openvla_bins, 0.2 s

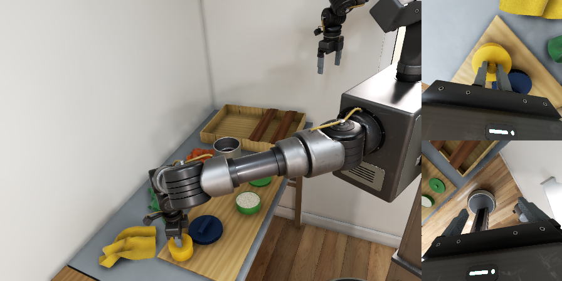R 509 -318 1359, 12 83 54, 78 -42 47, 110. L -111 354 1117, 12 83 55, 0 -55 84, 20. Base. Camera 961, -12 -83 -54

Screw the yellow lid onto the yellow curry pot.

128 128 128 128 128 128 255 129 130 129 128 128 128 1 128 128 128
